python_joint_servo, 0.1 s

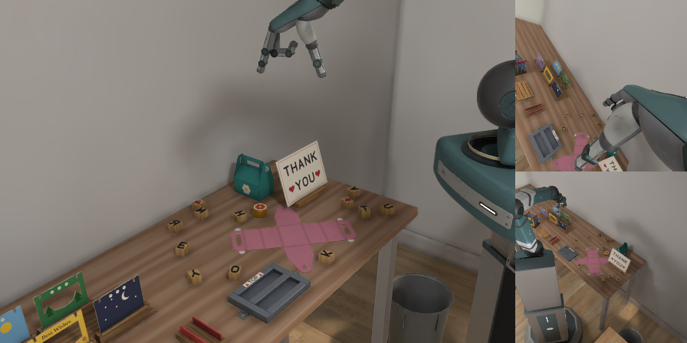R joints 34 -18 131 30 0, 390 -202 533, 0 1 -100, 83 -56 0, 72, tips 15 -12 123, 16 105 124, 6 44 74. Torso joints 829. Base. Camera 672 732 811, -20 -87 -45, -97 24 -3
arm.servo_j([0.590, -0.310, 2.285, 0.523, 0.008])
arm.gripper.move(0.072)
arm.move_thumb(0.015, -0.012, 0.123)
arm.move_index(0.016, 0.105, 0.124)
arm.move_middle(0.006, 0.044, 0.074)
torso.move(0.829)
base.move(0.000, 0.000, 0.000)

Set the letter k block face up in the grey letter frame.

arm.servo_j([0.592, -0.310, 2.285, 0.522, 0.007])
arm.move_index(0.016, 0.106, 0.124)
arm.move_middle(0.006, 0.044, 0.075)
base.move(0.017, -0.001, -0.105)
